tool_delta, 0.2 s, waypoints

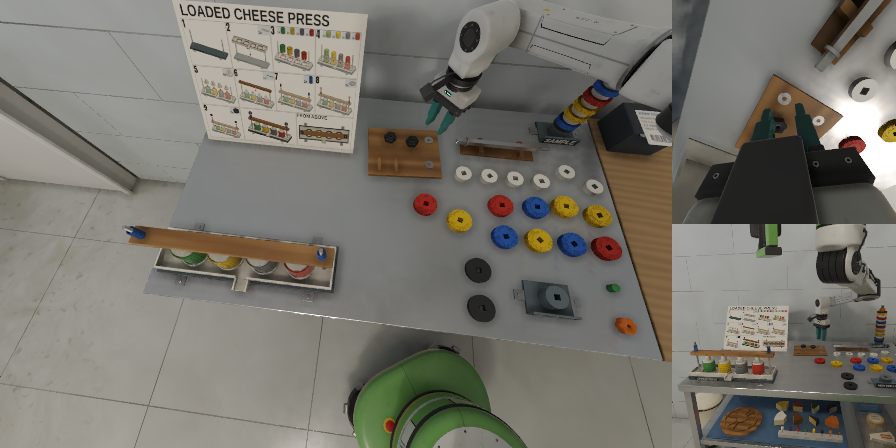R 267 511 483, 0 100 0, 62 0 -78, 32. Base. Head -24 69. Camera 583, 0 93 36, 100 0 0

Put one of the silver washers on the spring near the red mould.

R500501526 B500500500
